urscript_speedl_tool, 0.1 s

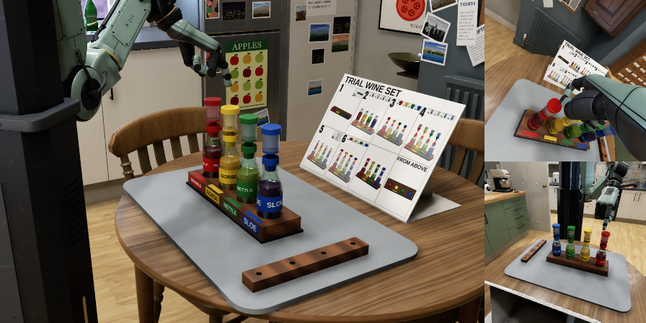R -103 286 1292, -1 100 0, 96 1 27, 0, tips 41 93 114, 37 132 145, 7 48 78, -13 45 71. Base. Camera 576, 0 35 94, 100 0 0

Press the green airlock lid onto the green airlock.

speedl(in_tool([-0.001, 0.049, 0.117, 0.00, -0.01, 0.18]), a=5)
rq_move(255)
set_thumb([0.000, 0.000, 0.000])
set_index([0.000, 0.000, 0.000])
set_middle([0.000, 0.000, 0.000])
set_ring([0.000, 0.000, 0.000])
set_base([0.000, 0.000, 0.00])
